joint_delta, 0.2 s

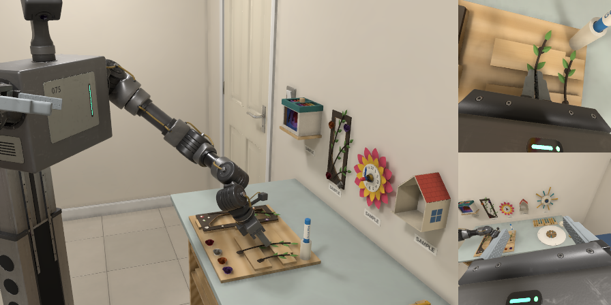R joints 0 74 61 136 -66 13 -76, 420 -404 605, 84 51 -19, 54 -83 15, 110. L joints 48 15 -60 64 -44 -72 -54, 661 212 37, 46 33 -82, 57 -82 0, 4. Torso joints 867. Base. Camera 951 -980 770, -31 89 -33, 94 33 0

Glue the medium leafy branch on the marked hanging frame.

R500500501501499500501500 L495503528522471479507497
